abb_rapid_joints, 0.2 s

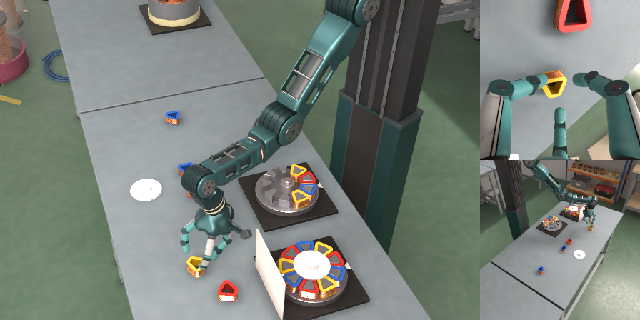R joints 0 37 54 9 -111 13, 585 17 62, 33 0 -94, 92 -22 32, 55, tips 0 -29 153, 25 15 152, -43 25 154. Torso joints 812. Base. Camera 1229 840 1296, -51 -55 -66, -74 68 0
MoveAbsJ [0.0,36.7,54.2,9.0,-110.7,13.0], vmax, fine, tool0;
g_MoveTo 55.0;
Set_thumb [0.0,-28.8,152.5];
Set_index [25.3,14.6,152.3];
Set_middle [-42.9,24.7,153.7];
Set_torso [811.7];
Set_base [0.0,0.0,0.0];

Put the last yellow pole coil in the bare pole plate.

MoveAbsJ [-0.1,36.4,54.3,8.8,-110.6,12.9], vmax, fine, tool0;
g_MoveTo 54.8;
Set_thumb [0.0,-28.6,152.6];
Set_index [25.4,14.1,153.0];
Set_middle [-43.0,24.8,154.5];
